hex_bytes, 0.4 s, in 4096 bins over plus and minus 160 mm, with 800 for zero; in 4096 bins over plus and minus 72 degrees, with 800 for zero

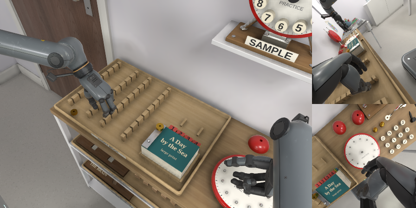R 209 560 270, -78 52 34, 48 85 -21, 45, tips 17 16 123, 26 78 125, 6 78 124, -13 40 66. L -177 642 533, 0 100 1, -84 0 55, 35, tips 17 -21 124, 26 -72 125, 6 -72 125, -13 -40 67. Base. Camera 727, 2 75 66, 100 -2 0

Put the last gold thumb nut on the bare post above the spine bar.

80080080080080080087E8008008008008008008008008008008008008EAC0A8F27FB807773A38800800800800800800800800800800800800800800800
